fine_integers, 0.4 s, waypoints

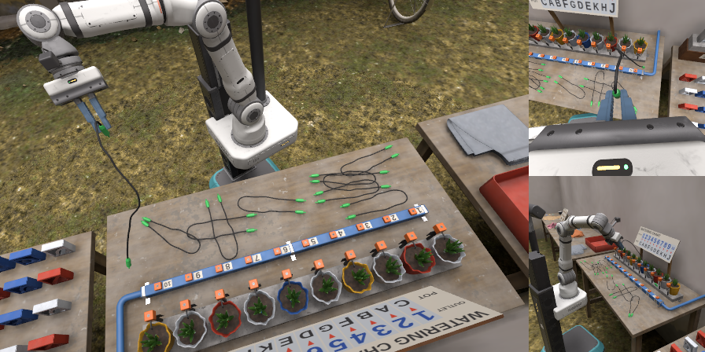R 202 -451 476, 64 -4 -76, -5 -100 1, 11. Base. Camera 802 -364 969, -45 26 -85, 56 83 -5
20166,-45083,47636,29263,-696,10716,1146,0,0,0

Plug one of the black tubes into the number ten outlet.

18190,-43369,36235,29397,-725,10587,27,19,0,-1
